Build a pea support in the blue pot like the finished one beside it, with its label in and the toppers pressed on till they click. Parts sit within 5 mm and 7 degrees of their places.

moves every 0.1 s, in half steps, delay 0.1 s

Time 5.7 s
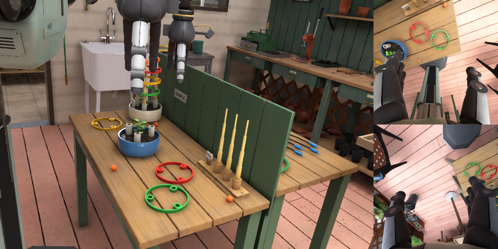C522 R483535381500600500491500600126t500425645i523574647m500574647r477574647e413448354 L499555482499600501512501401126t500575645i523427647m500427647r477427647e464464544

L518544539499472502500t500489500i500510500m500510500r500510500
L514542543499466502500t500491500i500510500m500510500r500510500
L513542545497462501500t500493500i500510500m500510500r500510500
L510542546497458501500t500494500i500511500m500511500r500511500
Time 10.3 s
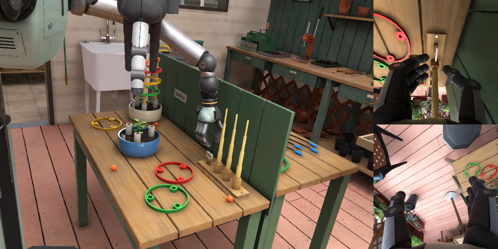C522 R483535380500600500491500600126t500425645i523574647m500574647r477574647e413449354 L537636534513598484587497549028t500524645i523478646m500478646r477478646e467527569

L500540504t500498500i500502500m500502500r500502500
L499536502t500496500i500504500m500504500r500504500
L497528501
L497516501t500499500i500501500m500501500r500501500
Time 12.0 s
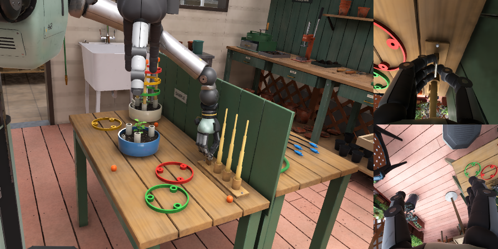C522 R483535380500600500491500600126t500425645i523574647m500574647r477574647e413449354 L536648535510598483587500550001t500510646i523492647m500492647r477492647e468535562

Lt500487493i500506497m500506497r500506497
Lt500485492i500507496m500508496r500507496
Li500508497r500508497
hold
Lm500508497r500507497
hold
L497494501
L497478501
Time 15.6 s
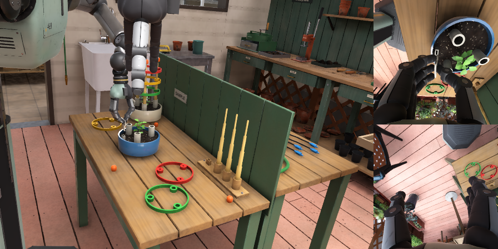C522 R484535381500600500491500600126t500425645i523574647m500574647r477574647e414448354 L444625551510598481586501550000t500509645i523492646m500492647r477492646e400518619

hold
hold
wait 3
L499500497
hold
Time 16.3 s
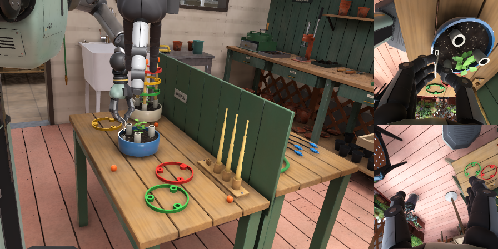C522 R483535381500600500491500600126t500425645i523574647m500574647r477574647e414449354 L444625551510598481586501550000t500509645i523492646m500492647r477492646e400518619

hold
L499498502
hold
L500500500500502500500
L498504499499502502500
L498506499498502503500
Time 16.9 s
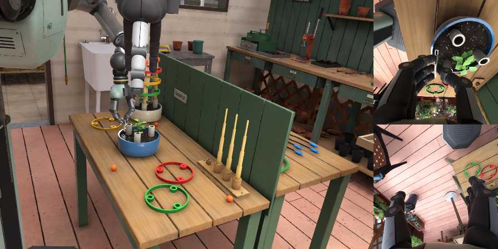C522 R483535381500600500491500600126t500425645i523574647m500574647r477574647e413449354 L445626551510598481587501550000t500509645i523492646m500492647r477492646e401519619

L500506500498502503500
L502506501498502503500
L499504502498502503500
L497504501498502503500
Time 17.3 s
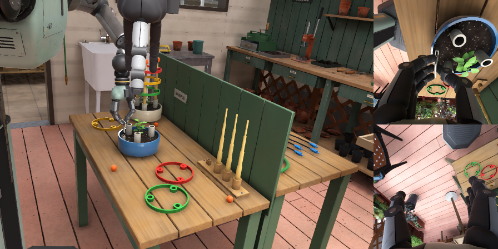C522 R483535381500600500491500600126t500425645i523574647m500574647r477574647e413449354 L445627551507598480587504549000t500509645i523492646m500492647r477492646e402519618

L500506500498502503500
L500506500498502503500
L500506500498502503500
L500508500
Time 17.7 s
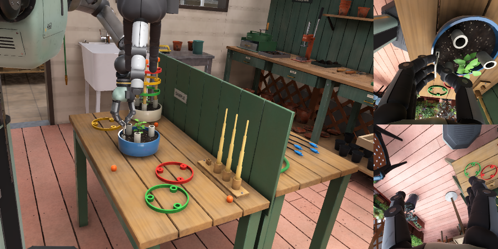C522 R483535381500600500491500600126t500425645i523574647m500574647r477574647e413449354 L445629551504597478588507547000t500509645i523492646m500492647r477492646e404520618

L498510499
L497510501e511500497
L497510501500502500500
L500510500
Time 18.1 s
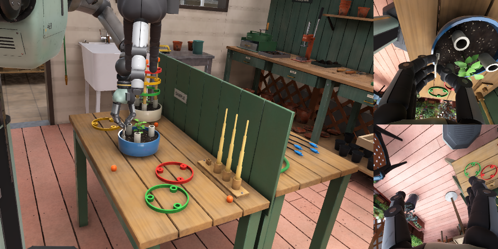C522 R483535381500600500491500600126t500425645i523574647m500574647r477574647e413449354 L445631551502597477588509547000t500509645i523492646m500492647r477492646e405520618

L498512499499500502500
L498512499
L498510499
L498508499
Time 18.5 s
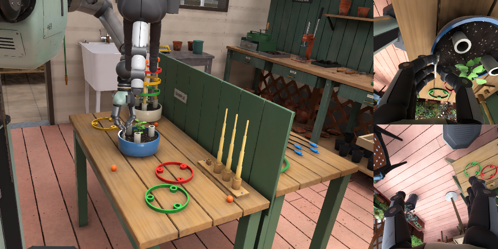C522 R483535381500600500491500600126t500425645i523574647m500574647r477574647e413449354 L445634551502597477588510546000t500509645i523492646m500492647r477492646e407521617

L498510499
L497510501
L498508499i500505498
L498498499t500489495m500508496r500506497
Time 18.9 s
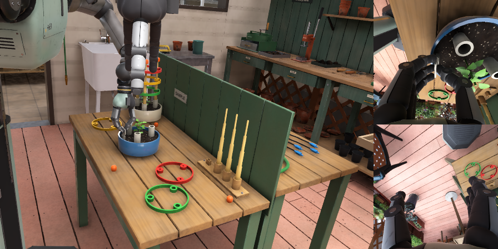C522 R483535381500600500491500600126t500425645i523574647m500574647r477574647e413449354 L445636551502597477588509546000t500509645i523493646m500492646r477492646e407522617

Li500506498
hold
Lm500508497r500506498
hold
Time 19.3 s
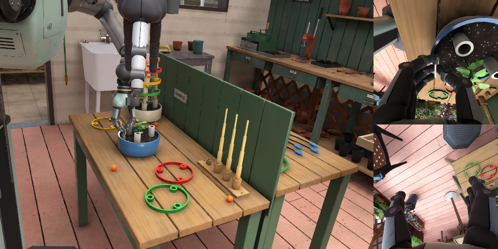C522 R483535381500600500491500600126t500425645i523574647m500574647r477574647e413449354 L445636551502597477588509546000t500509644i523492646m500492646r477493646e407522617

hold
Lt500492496i500505498m500506497r500504498
Lt500498499i500501499m500502499r500501499
Lt500501500i500499500m500499500r500499500
hold
Lt500501500i500499500m500499500r500499500
Lt500501500i500499500m500499500r500499500
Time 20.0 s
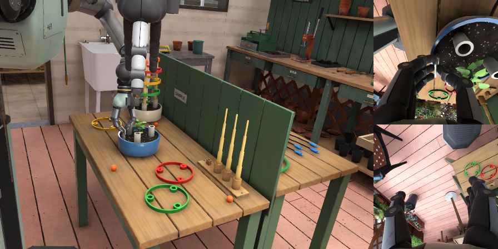C522 R483535381500600500491500600126t500425645i523574647m500574647r477574647e413449354 L445635551502597477588509546002t500510645i523491646m500491647r477491647e407522617

Lt500503500i500496500m500497500r500497500
Lt500508500i500493500m500493500r500493500
hold
Lr500495500
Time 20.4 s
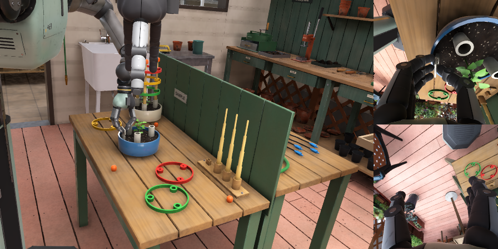C522 R483535381500600500491500600126t500425645i523574647m500574647r477574647e413449354 L445635551502597477588509546008t500513645i523487646m500488647r477488647e407522617

hold
Li500499500
L499494502
L499472502
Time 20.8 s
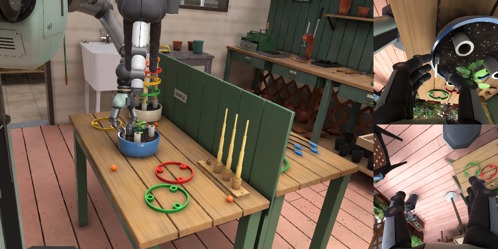C522 R483535381500600500491500600126t500425645i523574647m500574647r477574647e413449354 L445636551502597477588509546017t500518645i523484646m500483647r477483647e407522617

L501452498496496500500
L506450490480482506500
L515456479462468517500t500502500i500498500m500498500r500498500
L528462468450458521500t500506500i500494500m500494500r500494500
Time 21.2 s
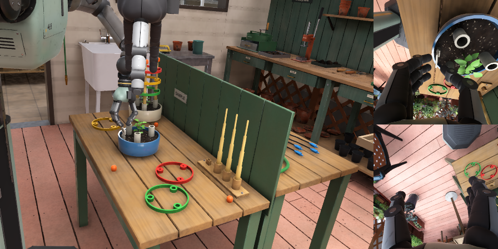C522 R483535381500600500491500600126t500425645i523574647m500574647r477574647e413449354 L446628550502596471585514551018t500519645i523483646m500483647r477483647e403519619

L544462459445452521500t500509500i500491500m500491500r500491500
L551464454444448523500
L556466454446448524500
L559466456446448524500
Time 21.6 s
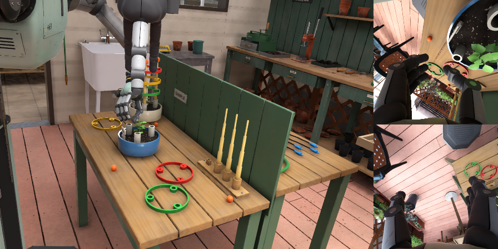C522 R483535381500600500491500600126t500425645i523574647m500574647r477574647e413449354 L455619541504578438559549565032t500526645i523476647m500476647r477476647e400518619

L562466458446448524500
L563470461448448525500
L564472464449448527500
L566474465449448527500
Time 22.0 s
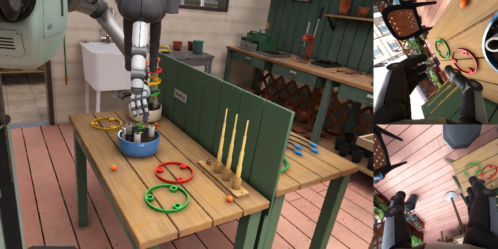C522 R483535381500600500491500600126t500425645i523574647m500574647r477574647e413449354 L469612531521551417521581555036t500528645i523474647m500474647r477474647e402522618

L566476467449446527500e522542487
L567480470446446528500e525552482
L568484473447448526500e525560478
L569490474446446528500
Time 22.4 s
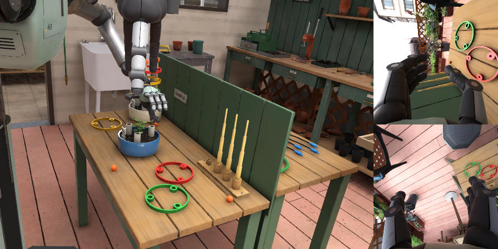C522 R483535381500600500491500600126t500425645i523574647m500574647r477574647e413449354 L484607525546526415486597522036t500528645i523474647m500474647r477474647e406531616

L570494477447446529500
L571500479445448530500
L570506484444450527500
L569516486442448526500
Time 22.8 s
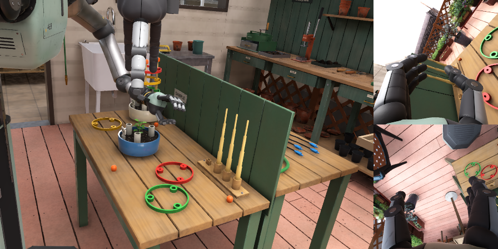C522 R483535381500600500491500600126t500425645i523574647m500574647r477574647e413449354 L500605520572508431466591475036t500528645i523474647m500474647r477474647e411546609

L570524488442450526500
L569536490441452525500e523590418
L568548492439450524500e523592404
L564562494439452519500
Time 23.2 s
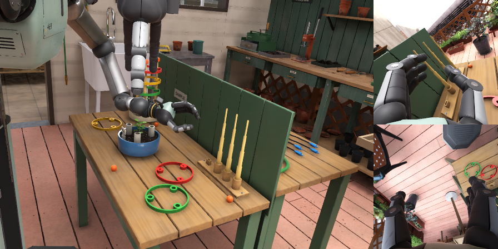C522 R483535381500600500491500600126t500425645i523574647m500574647r477574647e413449354 L517610518591500459468563429036t500528645i523474647m500474647r477474647e415565595

L561572499440454515500
L556576501440456511500
L547568500448462509500
L535548500462472505500
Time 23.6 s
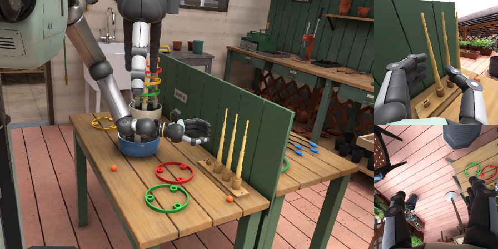C522 R483535381500600500491500600126t500425645i523574647m500574647r477574647e413449354 L531624518600499491492522403036t500528645i523474647m500474647r477474647e417583570

L525526501473480502500
L511510502
L502502501496496502500
hold
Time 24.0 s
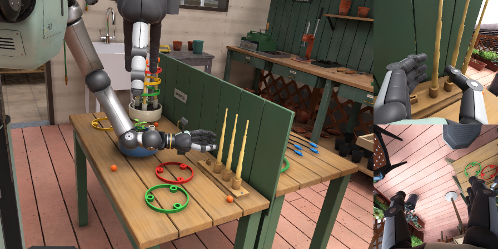C522 R483535380500600500491500600126t500425645i523574647m500574647r477574647e413449354 L537631518600501506506501400036t500528645i523474647m500474647r477474647e419588554

hold
L513498501t500498500i500502500m500503500r500502500e519496492
L529498501t500495500i500505500m500505500r500505500
L534498502t500496499i500502499m500502499r500502499
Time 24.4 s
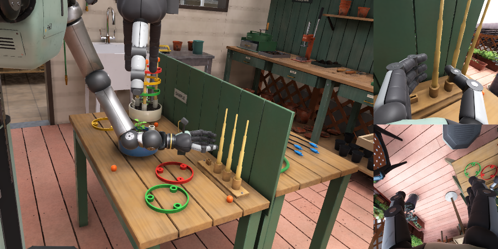C522 R483535381500600500491500600126t500425645i523574647m500574647r477574647e413449354 L538631519600501507507501400035t500528645i523474647m500474647r477474647e420588554

L527500502t500499500i500501500m500501500r500501500
L514500504
L503498502t500496499i500502500m500503500r500503500
Lt500499500i500501500m500501500r500501500
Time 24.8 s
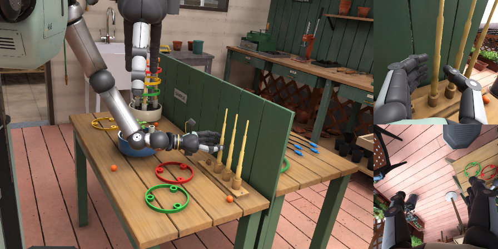C522 R484535380500600500491500600126t500425645i523574647m500574647r477574647e413449354 L544631519600502507507501400030t500525645i523477646m500477647r477477646e424587551

Lt500497500i500504500m500503500r500504500
Lt500496500i500504500m500505500r500505500
Li500504500
Lt500496500i500504500m500505500r500505500
